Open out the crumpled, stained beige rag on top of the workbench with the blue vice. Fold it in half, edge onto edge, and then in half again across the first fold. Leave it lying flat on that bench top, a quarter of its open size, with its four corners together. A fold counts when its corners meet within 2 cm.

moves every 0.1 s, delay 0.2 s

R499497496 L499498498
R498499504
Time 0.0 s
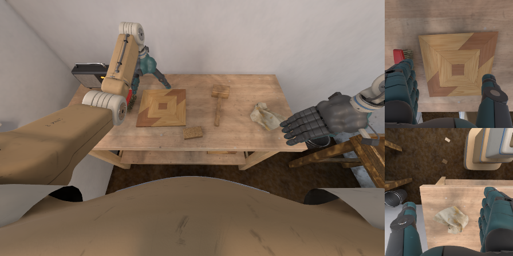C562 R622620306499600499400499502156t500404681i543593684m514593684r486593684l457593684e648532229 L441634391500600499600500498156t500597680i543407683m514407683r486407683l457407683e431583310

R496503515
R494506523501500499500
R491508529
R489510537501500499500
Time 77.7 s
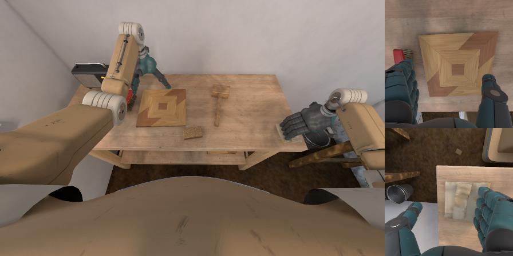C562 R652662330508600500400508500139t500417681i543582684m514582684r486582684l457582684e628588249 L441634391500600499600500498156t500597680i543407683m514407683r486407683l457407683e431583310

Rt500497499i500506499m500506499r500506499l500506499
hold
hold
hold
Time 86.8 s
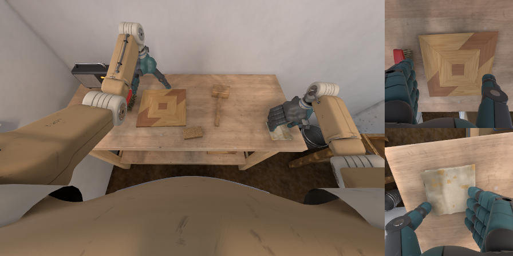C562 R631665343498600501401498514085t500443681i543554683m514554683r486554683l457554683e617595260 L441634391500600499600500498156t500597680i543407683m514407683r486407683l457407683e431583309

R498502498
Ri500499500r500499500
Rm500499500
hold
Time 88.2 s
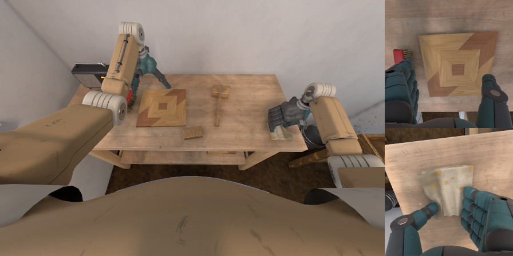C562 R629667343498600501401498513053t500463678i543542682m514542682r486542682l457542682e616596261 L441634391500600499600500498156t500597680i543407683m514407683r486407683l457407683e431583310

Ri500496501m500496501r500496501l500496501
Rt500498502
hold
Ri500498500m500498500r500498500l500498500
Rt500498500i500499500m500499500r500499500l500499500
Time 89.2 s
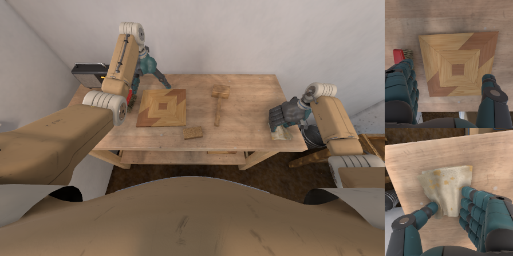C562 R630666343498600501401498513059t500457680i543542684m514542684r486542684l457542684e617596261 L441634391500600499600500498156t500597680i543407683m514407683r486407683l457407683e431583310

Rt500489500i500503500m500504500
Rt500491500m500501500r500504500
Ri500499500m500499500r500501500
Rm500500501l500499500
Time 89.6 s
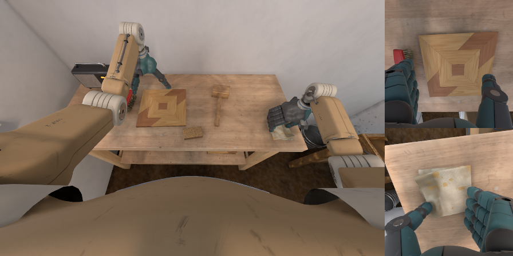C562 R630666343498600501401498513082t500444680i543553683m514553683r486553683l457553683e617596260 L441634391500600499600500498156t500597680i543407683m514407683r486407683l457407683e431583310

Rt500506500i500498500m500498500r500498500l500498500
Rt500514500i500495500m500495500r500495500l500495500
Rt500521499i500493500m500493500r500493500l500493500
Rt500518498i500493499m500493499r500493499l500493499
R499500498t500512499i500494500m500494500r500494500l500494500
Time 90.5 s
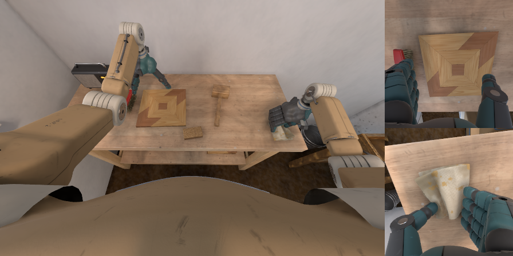C562 R630667343499600501401499513057t500460679i543543683m514543683r486543683l457543683e616596260 L441634391500600499600500498156t500597680i543407683m514407683r486407683l457407683e431583310

R500482500500500500500t500500501
R502471503500499500500
R504466506500498500500i500499500m500499500r500499500l500499500
R507463510500496499500t500496500i500502500m500502500r500502500l500502500
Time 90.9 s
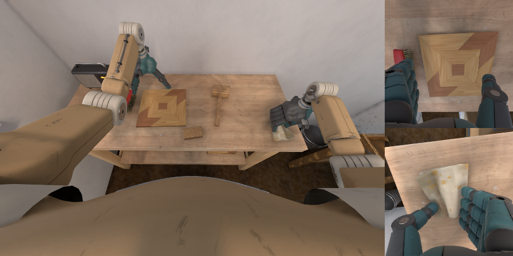C562 R630664343499600500401499513052t500461680i543539683m514539683r486539683l457539683e617595260 L441634391500600499600500498156t500597680i543407683m514407683r486407683l457407683e431583309

R510460514500495499500t500490500i500508500m500508500r500508500l500508500
R508469511499496499500t500486500i500513500m500513500r500513500l500513500
R503485504
hold
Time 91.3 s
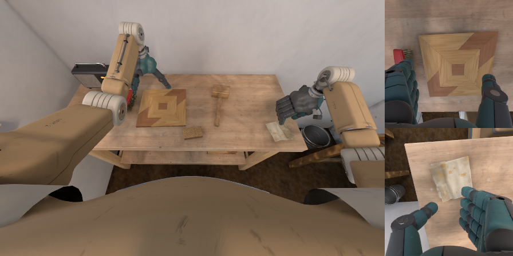C562 R634649348500600501400500508057t500458680i543540683m514540683r486540683l457540683e622588265 L441634391500600499600500498156t500597680i543407683m514407683r486407683l457407683e431583310

hold
R498496499
R498495500501499500500
hold
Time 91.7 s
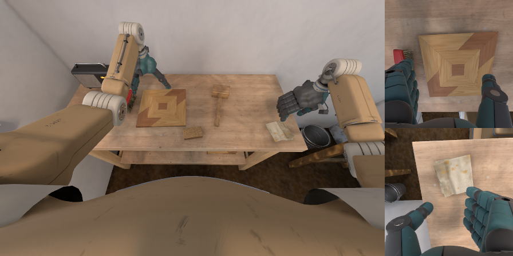C562 R635645349500600500400500506077t500448680i543551683m514551683r486551683l457551683e622586267 L441634391500600499600500498156t500597680i543407683m514407683r486407683l457407683e431583309

hold
R499497498
hold
R501498498500498500500t500497500i500502500m500502500r500502500l500502500
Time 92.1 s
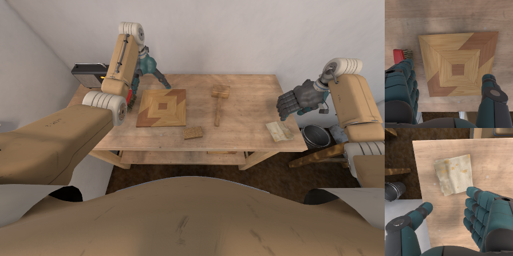C562 R634644350500600500400500505078t500447680i543551683m514551683r486551683l457551683e622586267 L441634391500600499600500498156t500597680i543407683m514407683r486407683l457407683e431583309

R510499498500486500500t500491500i500508500m500508500r500508500l500508500
R520499498500474500500t500486500i500513500m500513500r500513500l500513500
R525499497500469500500t500482500i500517500m500517500r500517500l500517500
R525499497500468499500t500481500i500518500m500518500r500518500l500518500
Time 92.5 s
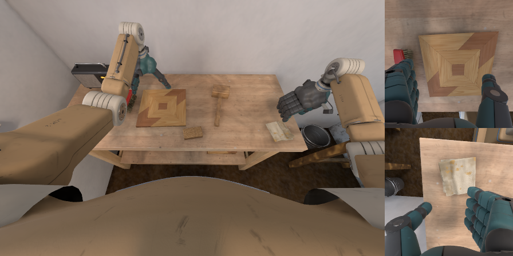C562 R638645349500600500400500491087t500443680i543555683m514555683r486555683l457555683e623585267 L441634391500600499600500498156t500597680i543407683m514407683r486407683l457407683e431583309

R523499498501468499500t500480500i500518500m500518500r500518500l500518500
R523499497501469499500t500481500i500513500m500513500r500513500l500513500
R523502496500469499500t500479500i500516500m500516500r500516500l500516500
R523505496500468499500t500484500i500509501m500509501r500509501l500509501
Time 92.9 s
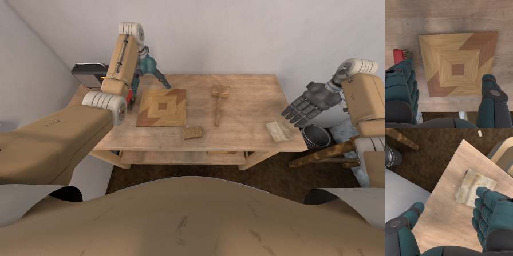C562 R649646349499600500417499444128t500423681i543577684m514577684r486577684l457577684e625581268 L441634391500600499600500498156t500597680i543407683m514407683r486407683l457407683e430583309

R522508496501468499500i500505501m500505501r500505501l500505501
R522511495501468499500i500506500m500506500r500506500l500506500
R522512496500468499500
R522512496500469499500i500504499m500504499r500504499l500504499
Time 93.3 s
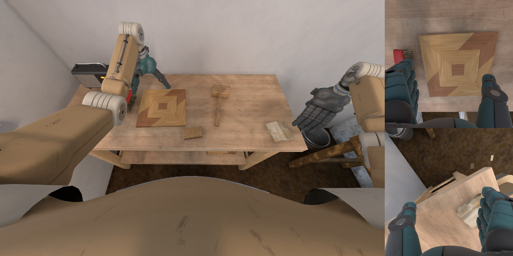C562 R660650348499600500453499412156t500404680i543588684m514588684r486588684l457588684e626578271 L441634391500600499600500498156t500597680i543407683m514407683r486407683l457407683e430583309

R521513495501468499500
R519511494501470499500
R510505496500483499500
R501499497500495499500
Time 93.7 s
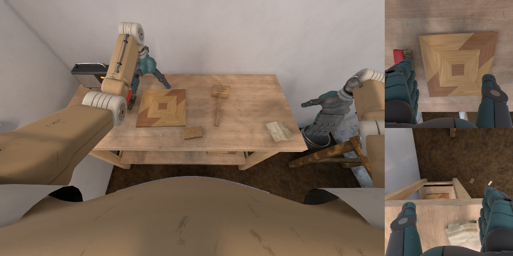C562 R670656347499600500501500400156t500404680i543593684m514593684r486593684l457593684e624574278 L441634391500600499600500498156t500597680i543407683m514407683r486407683l457407683e430583309

hold
hold
R497497496
hold
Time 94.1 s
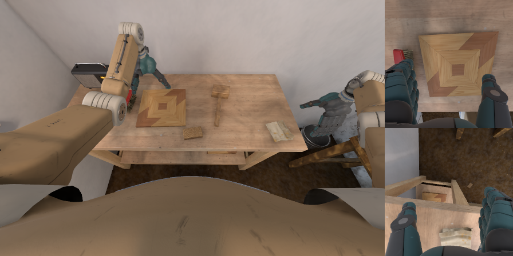C562 R672658347499600500511500401156t500404680i543593683m514593683r486593683l457593683e623571282 L441634390500600499600500498156t500597680i543407683m514407683r486407683l457407683e430583309

R493492497501505499500
R486483496501515499500
R483478495500522500500
R481479495500526500500
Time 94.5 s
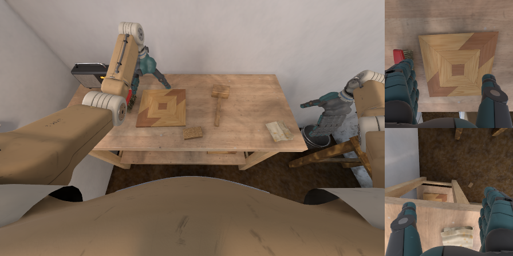C562 R671656346500600500504500400156t500404680i543593683m514593683r486593683l457593683e623573279 L441634390500600499600500498156t500597680i543407683m514407683r486407683l457407683e430583309

R479483497501529500500
R480489498501531501500
R482493499500532501500
R483497499500532501500
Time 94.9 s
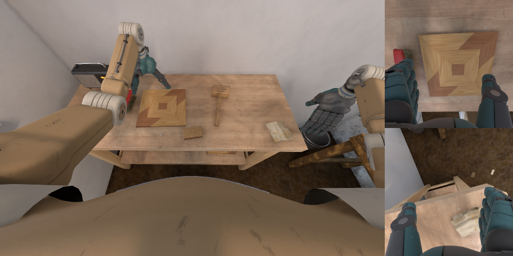C562 R663649346501600500464501407156t500404680i543593683m514593683r486593683l457593683e627577270 L441634391500600499600500498156t500597680i543407683m514407683r486407683l457407683e430583309

R482497499501532501500
R482497499501531500500
R482498499500531500500
R485504499501529499500
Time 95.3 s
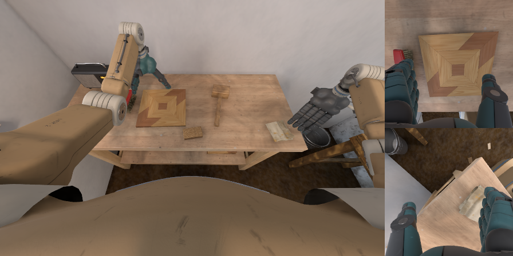C562 R656648346501600501424501435156t500404680i543593683m514593683r486593683l457593683e627580266 L441634391500600499600500498156t500597680i543407683m514407683r486407683l457407683e430583309

R488512498501526497500
R491519498502520496500
R495523499502514495500
R498523498501508497500
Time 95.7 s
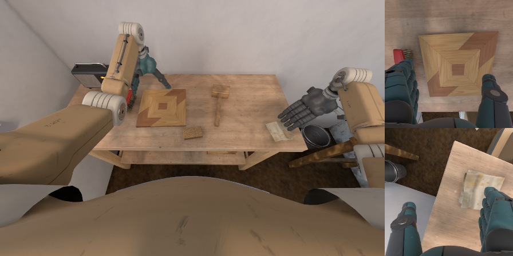C562 R650653346505600501404505473156t500404680i543593683m514593683r486593683l457593683e625584265 L441634391500600499600500498156t500597680i543407683m514407683r486407683l457407683e430583309

R498521498
R498512498500500499500
R499502499
R499498499
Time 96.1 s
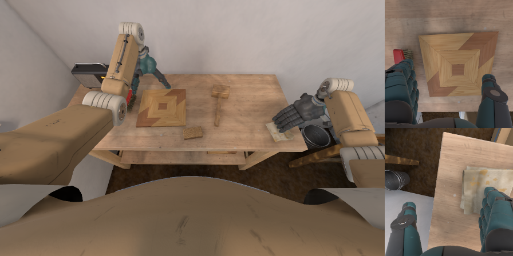C562 R649663346508600501402508483156t500404680i543593683m514593683r486593683l457593683e621589265 L441634391500600499600500498156t500597680i543407683m514407683r486407683l457407683e431583309

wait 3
R499498498
R499499498
hold
R499499499
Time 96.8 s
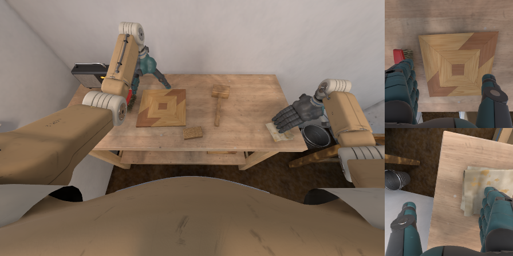C562 R650664346509600501402509483156t500404680i543593683m514593683r486593683l457593683e620590265 L441634391500600499600500498156t500597680i543407683m514407683r486407683l457407683e431583309

R499499499
hold
hold
R499498498
R499499498
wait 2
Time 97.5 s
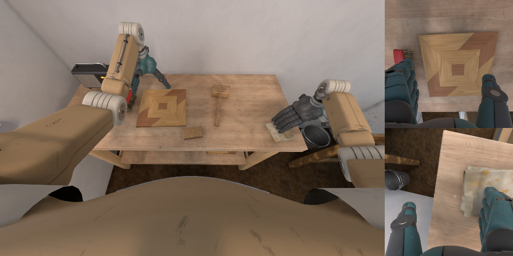C562 R650664346509600501402509483156t500404680i543593683m514593683r486593683l457593683e620590265 L441634391500600499600500498156t500597680i543407683m514407683r486407683l457407683e431583309

hold
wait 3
R500490499
R502483499
R509483500
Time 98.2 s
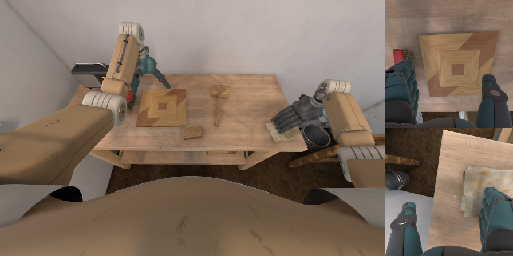C562 R650664346509600501402509483156t500404680i543593683m514593683r486593683l457593683e620590265 L441634391500600499600500498156t500597680i543407683m514407683r486407683l457407683e431583309

R517489501
R518496502
R514503502
R508508500
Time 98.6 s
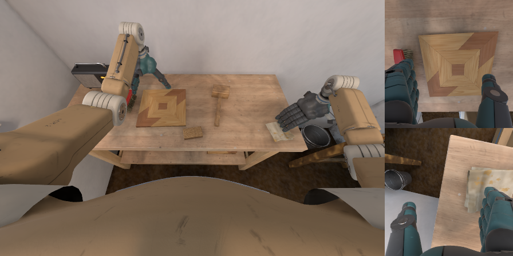C562 R654659347509600501402509483156t500404680i543593683m514593683r486593683l457593683e622587266 L441634391500600499600500498156t500597680i543407683m514407683r486407683l457407683e431583309

R502509499
R499507498
R498504498
hold
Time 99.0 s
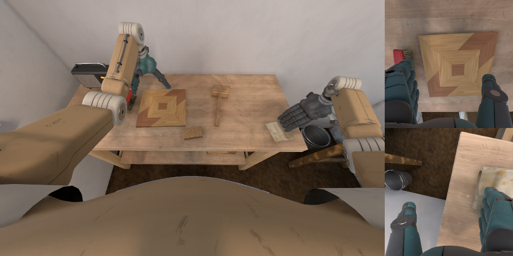C562 R658663347509600501402509483156t500404680i543593683m514593683r486593683l457593683e621585270 L441634391500600499600500498156t500597680i543407683m514407683r486407683l457407683e430583309

hold
hold
R499487498
R498475499
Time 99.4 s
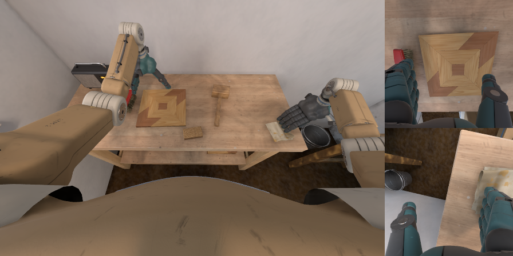C562 R658665348509600501402509482156t500404680i543593683m514593683r486593683l457593683e621586270 L441634391500600499600500498156t500597680i543407683m514407683r486407683l457407683e431583309

R495469500501499501500
R491469502500497503500
R484469507499493505500
R478470511499490507500
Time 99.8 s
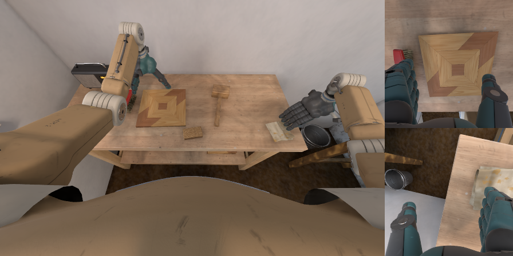C562 R657657348508600502402508482156t500404680i543593683m514593683r486593683l457593683e623584268 L441634391500600499600500498156t500597680i543407683m514407683r486407683l457407683e430583309

R485481507499493505500
R494492502
hold
hold
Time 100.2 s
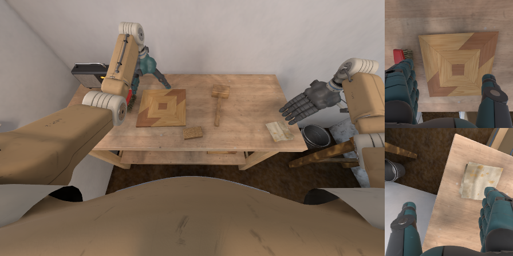C562 R651646352501600501404501471156t500404680i543593683m514593683r486593683l457593683e624580271 L441634391500600499600500498156t500597680i543407683m514407683r486407683l457407683e431583309

hold
hold
R497498496500494500500t500505500i500494500m500494500r500494500l500494500
R495498493500487500500t500511500i500489500m500489500r500489500l500489500
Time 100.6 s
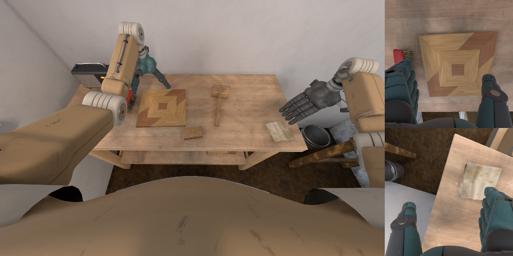C562 R651646352500600501404500471156t500404680i543593683m514593683r486593683l457593683e624580271 L441634391500600499600500498156t500597680i543407683m514407683r486407683l457407683e430583309

R496499492500484499500t500511500i500488500m500488500r500488500l500488500
R496499491500484500500t500510499i500489500m500489500r500489500l500489500
R495499492500484500500t500509499i500489500m500489500r500489500l500489500
R495499492500485500500t500510499i500489500m500489500r500489500l500489500
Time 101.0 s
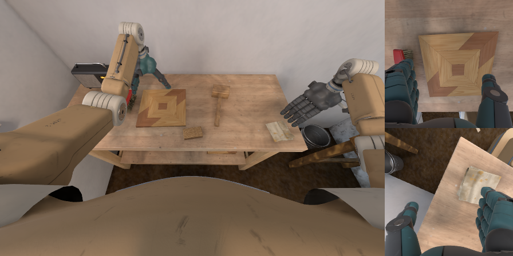C562 R650646350500600501410501456145t500412681i543583684m514583684r486583684l457583684e625581269 L441634390500600499600500498156t500597680i543407683m514407683r486407683l457407683e430583309

R495499492500485500500t500510500i500489500m500489500r500489500l500489500
R496499493500485500500t500511500i500489500m500489500r500489500l500489500
R496499492500485500500t500511500i500489500m500489500r500489500l500489500
R495499492500485500500t500511500i500489500m500489500r500489500l500489500
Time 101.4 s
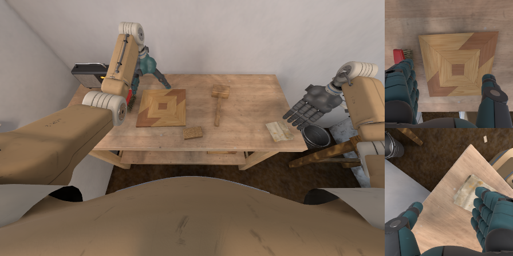C562 R648647347500600501424501435121t500423681i543570684m514570684r486570684l457570684e626582265 L441634391500600499600500498156t500597680i543407683m514407683r486407683l457407683e430583309

R495499492500485500500t500511500i500489500m500489500r500489500l500489500
R496499492500485500500t500511500i500489500m500489500r500489500l500489500
R496498493500485500500t500511500i500489500m500489500r500489500l500489500
R495499493499485500500t500511500i500488500m500488500r500488500l500488500
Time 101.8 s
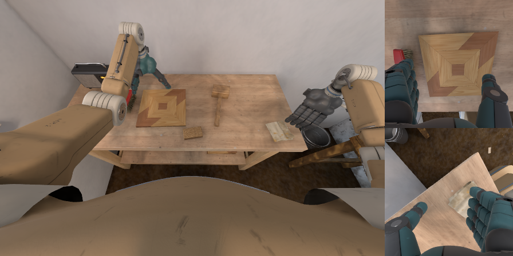C562 R646647344500600501441500419097t500434681i543557684m514557684r486557684l457557684e627583262 L441634391500600499600500498156t500597680i543407683m514407683r486407683l457407683e430583309

R495499492499485500500t500511500i500488500m500488500r500488500l500488500
R496499492500485500500t500511500i500488500m500488500r500488500l500488500
R496500493500484500500t500511500i500487500m500487500r500487500l500487500
R496503494500485500500t500512500i500487500m500487500r500487500l500487500
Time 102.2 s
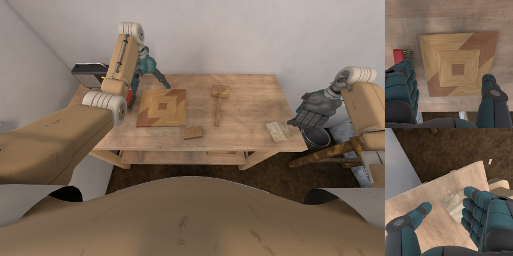C562 R645648342500600500462500408072t500445681i543543684m514543684r486543684l457543684e627584260 L441634391500600499600500498156t500597680i543407683m514407683r486407683l457407683e430583309

R497507496499485500500t500512500i500494500m500494500r500494500l500494500
R498510497499485500500t500513500i500494500m500494500r500494500l500494500
R498512498499485500500t500513500
R499513498498486500500t500503499i500497499m500497499r500497499l500497499
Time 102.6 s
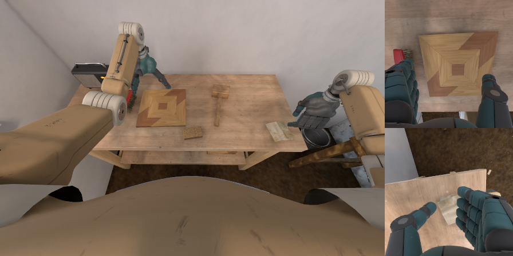C562 R644650340500600499485499401046t500457681i543529684m514529684r486529684l457529684e627585258 L441634391500600499600500498156t500597680i543407683m514407683r486407683l457407683e430583310

R499514499498488500500t500510496i500494498m500494498r500494498l500494498
R499516499499491499500t500505500i500499500m500499500r500499500l500499500
R499518498500495499500t500507499i500498500m500498500r500498500l500498500
R499517498t500513497i500496499m500496499r500496499l500496499
